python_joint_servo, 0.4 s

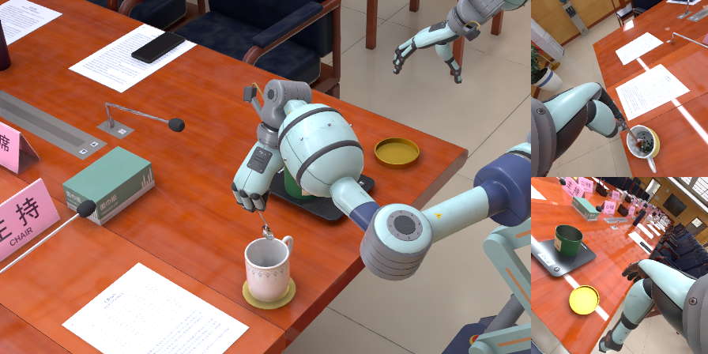R joints 100 40 -89 129 -115 81 -104, 465 -73 965, -1 0 -100, 97 26 -1, 96, tips 15 -21 117, 21 115 119, 4 116 120, -13 115 117. L joints 92 78 -73 103 67 -114 111, 471 522 1004, 11 -19 -98, 4 -98 19, 0, tips 17 -41 123, 17 -53 125, 7 -45 63, -10 -44 56. Torso joints 315. Camera -331 1417 2041, 51 -59 -63, -78 -62 -5
right.servo_j([1.750, 0.703, -1.555, 2.251, -2.011, 1.421, -1.808])
right.gripper.move(0.096)
right.move_thumb(0.015, -0.021, 0.117)
right.move_index(0.021, 0.115, 0.119)
right.move_middle(0.004, 0.116, 0.120)
right.move_ring(-0.013, 0.115, 0.117)
left.servo_j([1.601, 1.355, -1.268, 1.799, 1.167, -1.988, 1.941])
left.gripper.move(0.000)
left.move_thumb(0.017, -0.041, 0.123)
left.move_index(0.017, -0.053, 0.125)
left.move_middle(0.007, -0.045, 0.063)
left.move_ring(-0.010, -0.044, 0.056)
torso.move(0.315)

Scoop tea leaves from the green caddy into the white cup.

right.servo_j([1.749, 0.702, -1.556, 2.253, -2.013, 1.421, -1.806])
right.move_thumb(0.015, -0.022, 0.118)
right.move_index(0.021, 0.116, 0.119)
left.servo_j([1.622, 1.208, -1.264, 1.586, 1.373, -1.972, 1.958])
left.move_thumb(0.021, -0.059, 0.115)
left.move_index(0.020, -0.034, 0.116)
